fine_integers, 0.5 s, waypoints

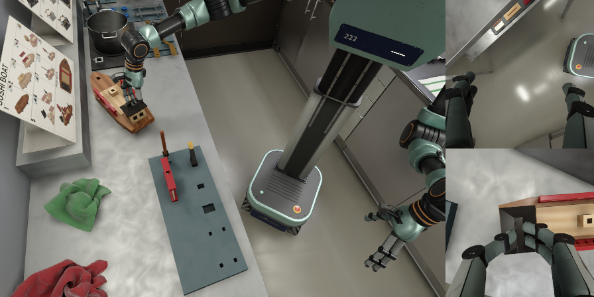R 434 -706 151, 21 -13 -97, -35 -93 5, 7, tips 0 -12 145, 12 12 147, -12 12 146. L 558 202 211, 25 -21 -94, -97 -11 -23, 126, tips 0 75 145, 12 -74 147, -12 -74 147. Base. Camera 948 -119 926, -52 -20 -83, -45 89 8
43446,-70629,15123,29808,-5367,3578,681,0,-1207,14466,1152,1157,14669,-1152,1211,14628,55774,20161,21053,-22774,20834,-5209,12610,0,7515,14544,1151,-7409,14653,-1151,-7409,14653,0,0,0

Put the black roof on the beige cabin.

43461,-70652,13458,29804,-5363,3580,0,0,1524,12927,1152,-1198,13520,-1151,-983,13529,55759,20175,21051,-22775,20835,-5199,12610,0,7515,14544,1151,-7410,14652,-1152,-7410,14652,-3,8,0
